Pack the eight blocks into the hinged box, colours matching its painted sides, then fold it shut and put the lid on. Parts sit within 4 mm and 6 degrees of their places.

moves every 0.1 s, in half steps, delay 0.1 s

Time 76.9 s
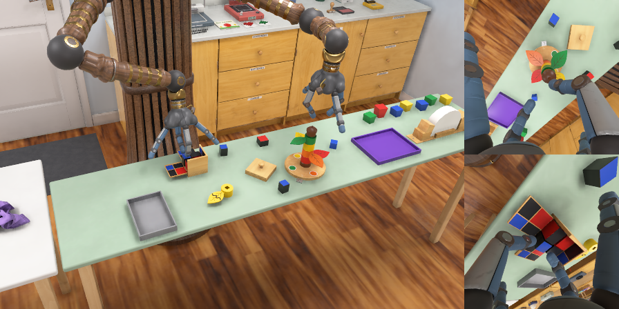C538 R460755580514593465538463415037t500472678i638500664m500528679r361500664e371642557 L590706583500600499405499469047t500533679i646500657m500467678r354500657e587654686

Rr495500496
Ri502500498
R499494502t500497500i501500499m500503500e505492499
R499470502501494503500t500497500m500504500e506466494
R502446504501484505500e505442491
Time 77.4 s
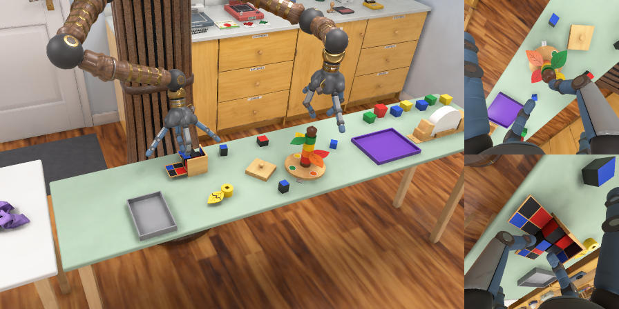C538 R460754580514593465538463415040t500470679i645500658m500529679r354500658e371641557 L590706582500600499405499469047t500533679i646500657m500467678r354500657e587654686

R524452514503462511500e536432493
R549476526501440519500e575434495
R568496535500430523500e606450504
R576510540499428525500e619462511
R577516542499430525500e622470520
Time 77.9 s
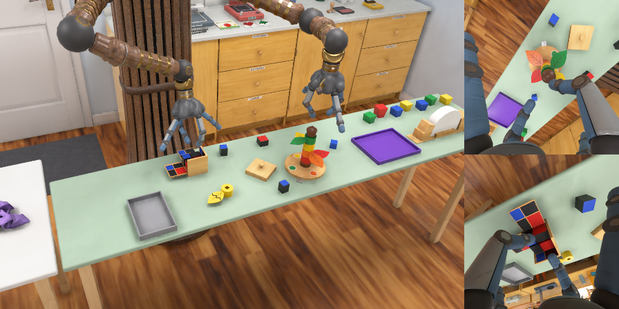C538 R470746585514595472574471439046t500468679i646500658m500533679r354500658e386625556 L590706583500600499405500469047t500533679i646500657m500467678r354500657e587654686

R577516542498430524500e620476528
R575514541499428522500e616478535 Le498498492
R574512540500430523500
R563510534500440521500
R549512531498452515500
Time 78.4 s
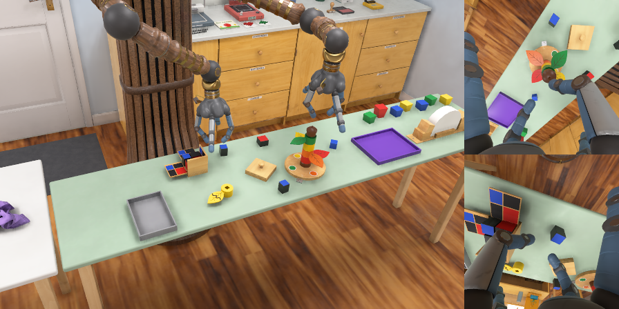C538 R492750596508597479600492502046t500468679i646500658m500533679r354500658e419618564 L590706582500600499405500469047t500533679i646500657m500467678r354500657e588654686

R526504515498472508500
R504500505e514500508
Re502498501
hold
hold
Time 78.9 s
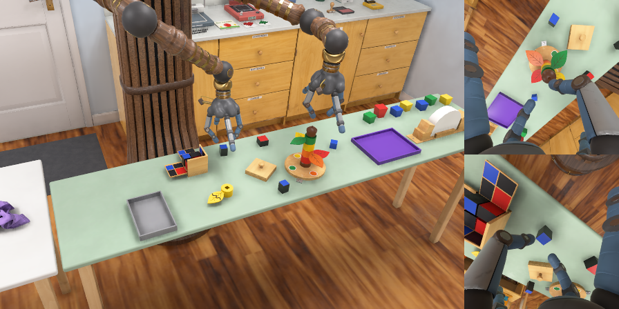C538 R499752601505598479597500525046t500468679i646500658m500533679r354500658e428618569 L590706583500600499405499469047t500533679i646500657m500467678r354500657e588654686

R498524499t500504500m500497500
R501546498503500499500t500503499m500497499
R498550499t500504498i495500504m500495498r504500504e495556497
R498540499t500504500i501500500m500496500r500500499e490560497
R497522501r499500499e492542498
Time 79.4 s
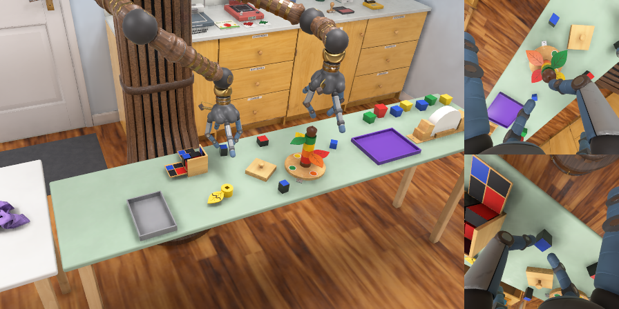C538 R499760600505598481597500525039t500471678i645500658m500530678r355500658e428625569 L590706583500600499405499469047t500533679i646500657m500467678r354500657e588654686

Rt500503501m500497501r498500498e494522499
R496500502t500504500m500496500
Rm500495500
Rt500502499i499500501m500497499r501500501
Rt500503499i494500505m500496498r506500505
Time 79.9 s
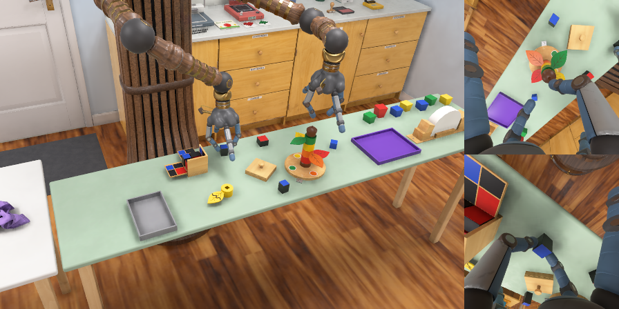C538 R499763600505598481597500525029t500476679i646500658m500525679r354500657e426631568 L590706583500600499405500469047t500533679i646500657m500467678r354500657e587654686

Rt500504499i493500506m500496498r508500506
Rt500504499i492500506r508500506
Ri492500506r507500505
R498492499502502501500i493500505
R499486497508502502500r504500503
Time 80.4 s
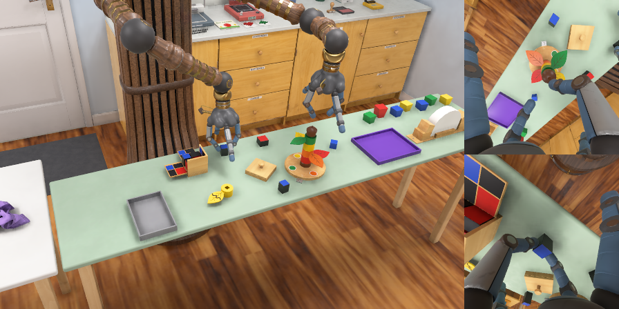C538 R499763600505598481597500525026t500478679i637500664m500524678r363500664e426631568 L590706583500600499405499469047t500533679i646500657m500467678r354500657e587654686

R501486491518500506500i497500502r504500503
R500492484530500508500
R499496481534500508500e464522486
R503496483535500507500e471530490
R503500483534500508500e475546495
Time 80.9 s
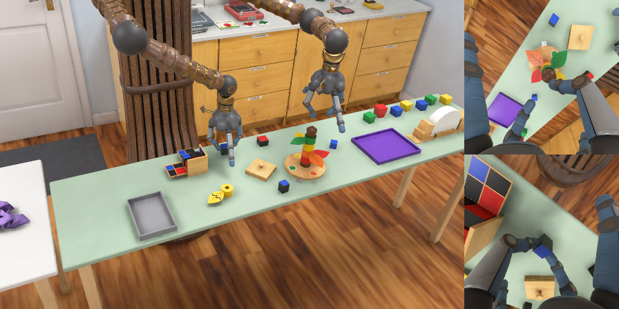C538 R500761598499600500597501524026t500478679i632500668m500524678r368500668e419632565 L590706582500600499405499469047t500533679i646500657m500467678r354500657e587654686

R502504485533500507500e484554500
R502504492521500503500
R499506497
R498504496494500499500
R498502492489500498500
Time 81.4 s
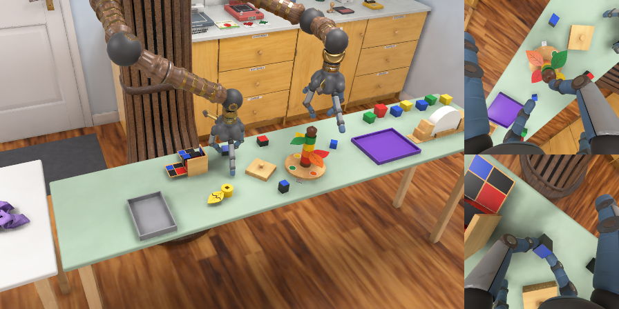C538 R501762595494597523597500524026t500478679i632500668m500524678r368500668e415641564 L590706582500600499405499469047t500533679i646500657m500467678r354500657e588654686

R502502489490500497500
R503504488490500497500
R500504488492500498500
R499506490492500498500
R501508491492500498500
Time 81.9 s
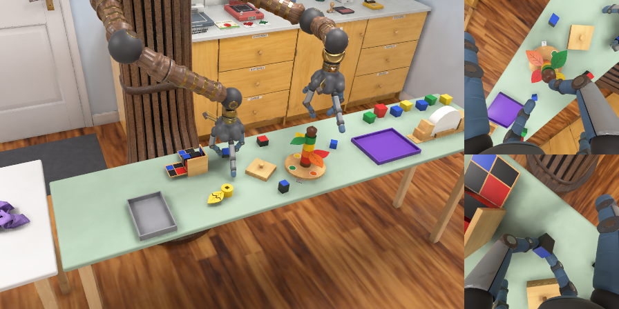C538 R501763592496599515597500524026t500478679i632500668m500524678r368500668e416639564 L590706583500600499405499469047t500533679i646500657m500467678r354500657e587654686

R500510493492500498500
R500510493492500498500
R499510495492500498500
R499510495492500498500e513500505
R498512496494500499500t500502499m500497499e515500506
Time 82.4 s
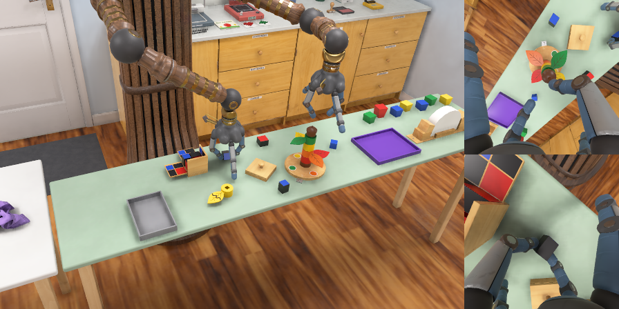C538 R502766589498600508597500524026t500478679i632500668m500524678r368500668e418638565 L590706583500600499405499469047t500533679i646500657m500467678r354500657e588654686

Rt500501500m500499500e507504504
R498500499498500499500t500499500m500501500
Rt500498500m500501500
Rt500498500m500502500
Rt500497500m500503500
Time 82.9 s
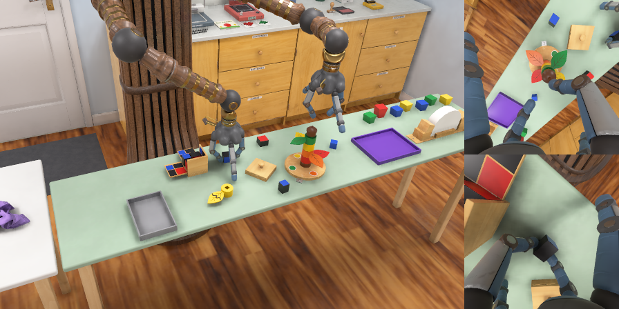C538 R502768588499600505597500524029t500477679i632500668m500525679r368500668e419638566 L590706583500600499405499469047t500533679i646500657m500467678r354500657e588654686

Rt500494500i502500498m500505500r497500498
Ri508500495m500504500r492500494
Ri510500493r489500492
Ri510500493r490500493
R498496503i505500495r493500495
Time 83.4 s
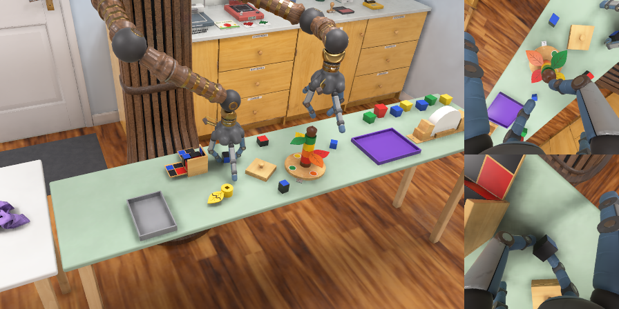C538 R502768588499600505597500524040t500470679i640500663m500530679r362500664e419638566 L590706583500600499405499469047t500533679i646500657m500467678r354500657e588654686

R495486513494500499500i504500496r497500497
R492478521490500497500r499500498
R493482517492500498500i502500498r499500499
Rr497500497
Rr497500497
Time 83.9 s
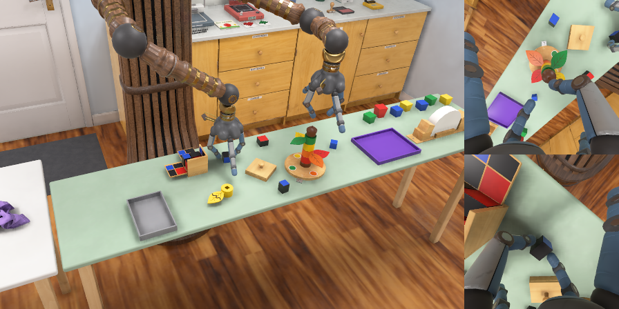C538 R502765591500600500597500524040t500470679i645500658m500530679r359500662e420634565 L590706583500600499405499469047t500533679i646500657m500467678r354500657e588654686

Rr495500496
Rt500503500m500497500r496500496
R501500498t500505500m500495500
R503502495500502500500t500505500m500495500
Rt500505500m500495500r496500496
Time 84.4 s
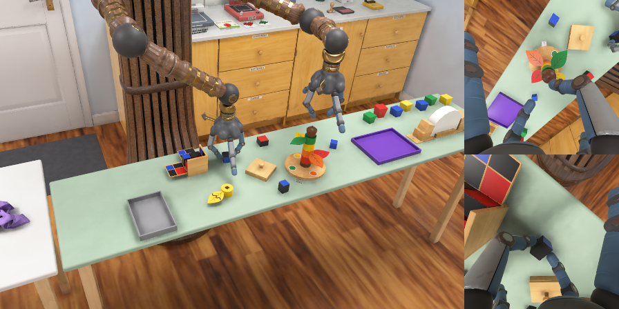C538 R502765590500600500597500524036t500473679i646500657m500528679r358500661e420634565 L590706582500600499405499469047t500533679i646500657m500467678r354500657e587654686

Rt500505500m500495500
Rt500501499m500499499
Rt500503498i498500502m500494497r496500496
Rt500506496i495500505m500490494r500500499
Rt500508496i492500506m500488494r504500503
